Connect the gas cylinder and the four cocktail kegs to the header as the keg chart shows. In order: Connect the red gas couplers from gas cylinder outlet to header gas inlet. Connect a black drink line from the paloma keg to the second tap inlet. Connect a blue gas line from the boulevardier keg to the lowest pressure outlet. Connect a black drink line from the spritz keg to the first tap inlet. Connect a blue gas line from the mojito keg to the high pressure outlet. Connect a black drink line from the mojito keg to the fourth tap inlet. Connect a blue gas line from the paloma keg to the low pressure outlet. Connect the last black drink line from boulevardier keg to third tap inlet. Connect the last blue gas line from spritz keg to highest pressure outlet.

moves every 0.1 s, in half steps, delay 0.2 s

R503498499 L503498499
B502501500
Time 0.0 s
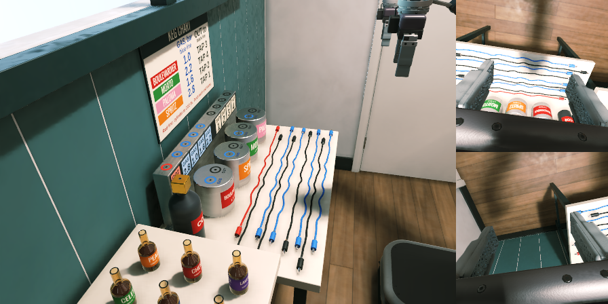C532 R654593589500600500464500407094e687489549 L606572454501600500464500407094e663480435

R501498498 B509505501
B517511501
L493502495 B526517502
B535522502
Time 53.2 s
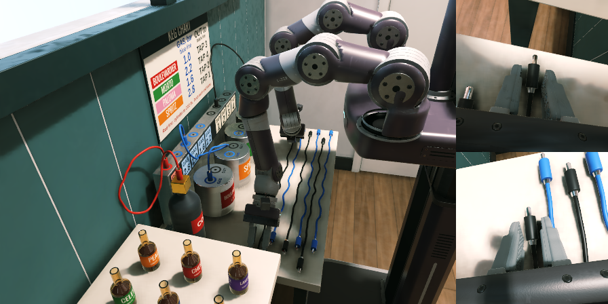C532 R561680557520574564595500469015e544568522 L511680405479574436405500531015e516568446

hold
hold
R502482494 L501484503
R499460491497502501500 L503462510503498499500
R487434484489516511500 L509442521513482499500
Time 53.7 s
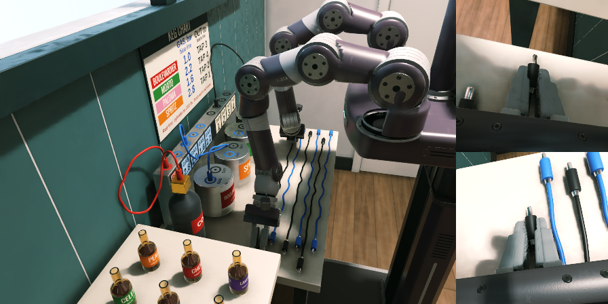C532 R561679557521574564595500469014e544567521 L510679405479574436405500531014e516567446

R478418479479532522500 L514432536527464497500
R464414475474540529500 L514432553537456497500
R451418477472540532500 L513438567544456498500
R437426480473538537500 L510446579548460499500
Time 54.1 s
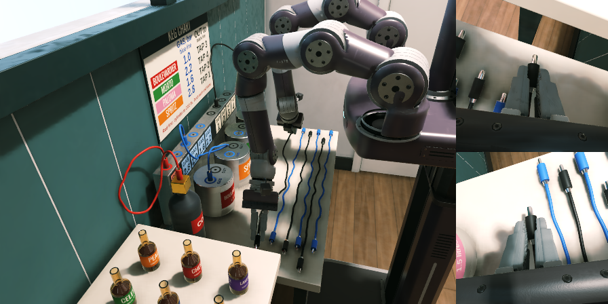C532 R555661552520586548586509450014e546546523 L513665414493586449400497508014e515549445

R429430483471536540500 L508454589549462500500
R425434484473532543500 L506458595551464502500
R421434482472530545500 L506460601552466503500
R418434483472530545500 L504460605554468504500
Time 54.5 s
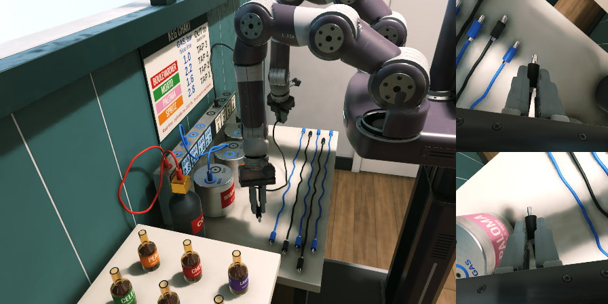C532 R543649549505595529570518430014e553526526 L514657430501597476401497483014e518531441

R417432483470528544500 L502458610555468506500
R412430483469524546500 L503456615556470511500
R410428484469522548500 L502452621557474514500
R406428483469520548500 L499450624556478517500
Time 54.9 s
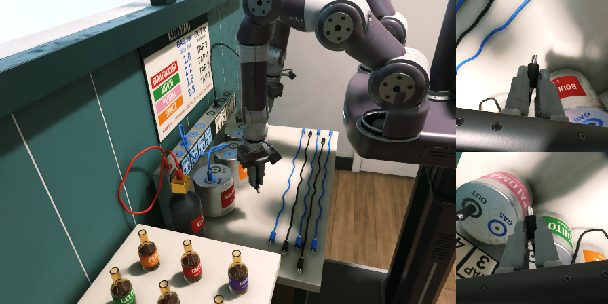C532 R526635545479597511548520415014e560515527 L514648453498599512408503461014e524522440

R398432480469518548500 L492450626551480522500
R389440476466512549500 L478458629549482528500
R382450472464508548500 L464468626548484531500
R377466467465506546500 L449482620543484534500
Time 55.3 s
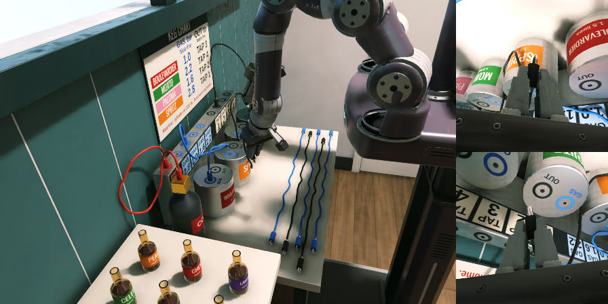C532 R505622541450586494532512406013e563512528 L512639478479587544414505449014e533520446

R382482467470504540500 L441494608536486533500
R408494473482502525500 L451502582523490524500
R441498481 L467504552
R470496488 L484502524
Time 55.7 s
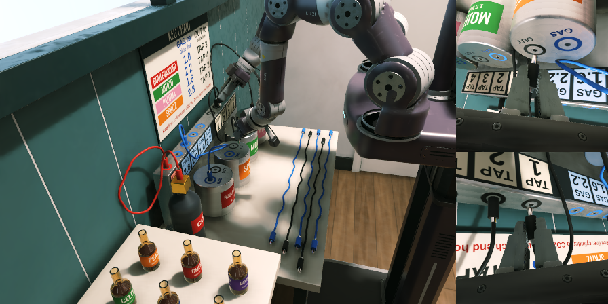C532 R482618535430568480527500404013e556520530 L501638500458568560419501442014e535530455

R491496495 L495498507
R501498496499500502500
hold
hold
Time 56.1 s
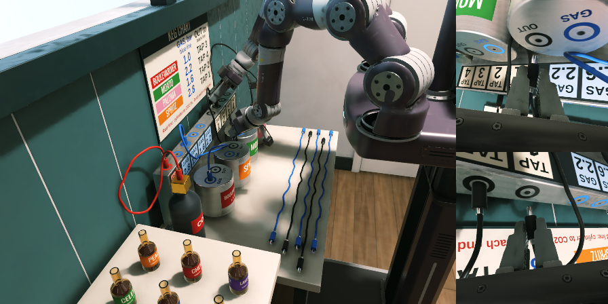C532 R478618533429567480527500404013e554522529 L499639503457567560419500441014e535532457

hold
hold
Re507504494 Le521510478
R501496496
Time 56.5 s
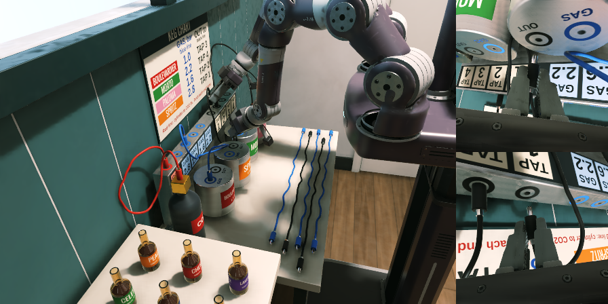C532 R478618533429567480527500404013e554522529 L499639504457567560419500441014e535532457

hold
hold
hold
R498508499 L499508497
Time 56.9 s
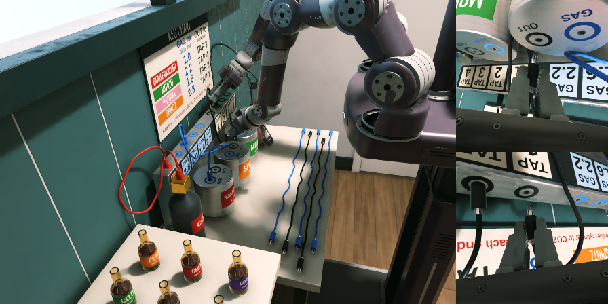C532 R478618533429567480527500404013e555522529 L499639504457567560419500441014e538533454

R498518499 L500518496
R499524497 L500522496
R499520497 L501522496
R501520496 L501518498
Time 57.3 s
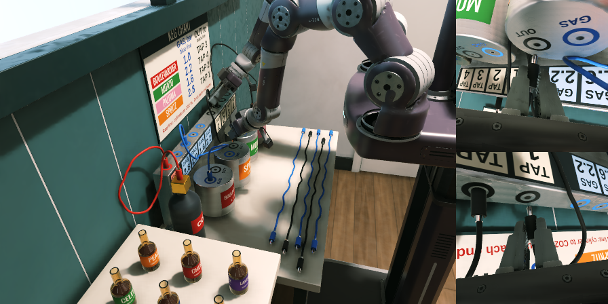C532 R478622533429567480527500404013e553525529 L498642503457567560419500441014e537536455

R501516498 L503516499
R503516499 L501516498
R503516499 L501516496
L501514496
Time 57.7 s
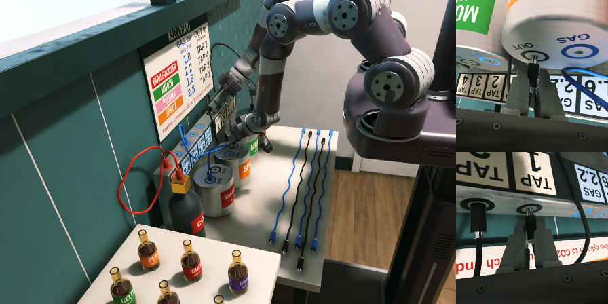C532 R478625533428567479527500404013e552528530 L498645503456567560419500442014e536540455

hold
hold
hold
R503520499 L503520499
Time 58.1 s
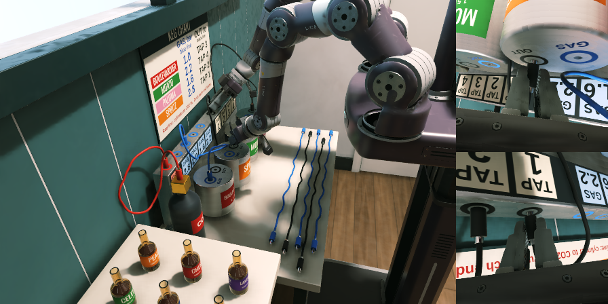C532 R478626533428566479527500404013e552529530 L498646503456566561419500442014e536541455

R503532499 L503530499
R503540497 L501536498
R503546497 L501542496
R503546499 L501536496
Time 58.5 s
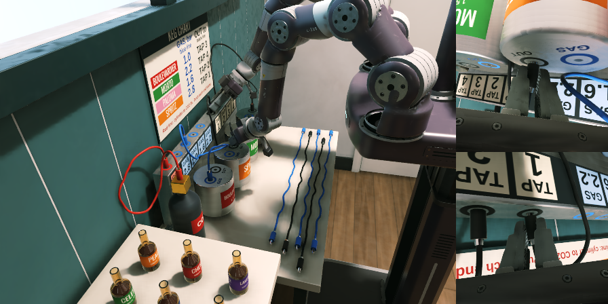C532 R478626533426564480527501404013e551531530 L498648503455564562419499441014e535544456

R503542499
L501536498
hold
R503536499 L501534498
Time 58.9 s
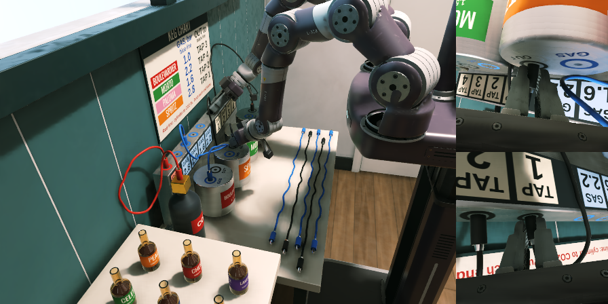C532 R478627533425563480527501404013e551533531 L498648503454563563419500441014e535545456

R503522499 L501522498
R501508498 L501508498
R501500498 L501502498
R501494498 L501496498
R503492499
